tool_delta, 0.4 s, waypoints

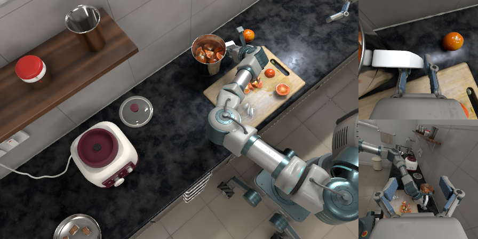R 400 660 608, -91 7 -42, -42 -32 85, 96. L 206 1017 692, -22 72 65, 94 -1 33, 28. Camera 1086, -2 94 35, 100 2 0

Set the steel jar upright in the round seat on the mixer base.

R501499500500500500500 L527490465504501503472
